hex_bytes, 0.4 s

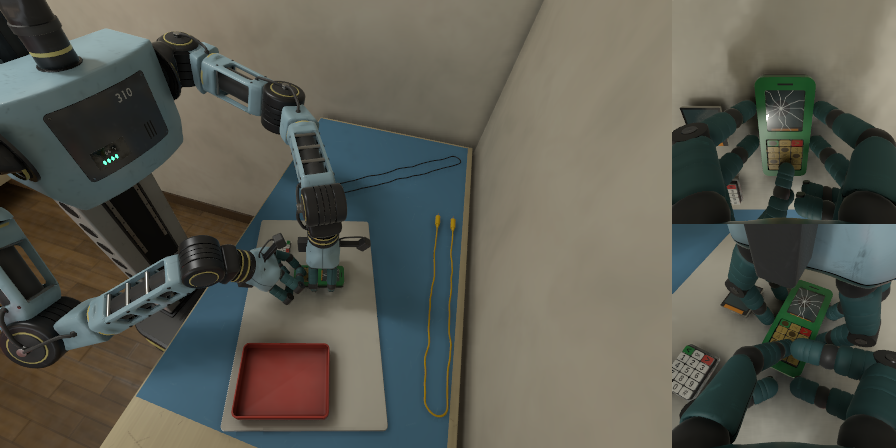R -61 581 347, 67 67 32, 43 0 -90, 0, tips 4 2 132, 19 12 105, -19 12 105, -19 -13 105. L -10 590 351, 0 100 0, 0 0 -100, 48, tips 19 32 131, 19 -32 131, -19 -32 131, -19 32 131. Base. Camera 614, 2 77 64, 100 -3 0

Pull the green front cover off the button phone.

800800800800800800FFF7D87E97F98008008008008008008008008008078067DF800800800C3D80067D752800A146B9800A176B98005ED6BC800800800
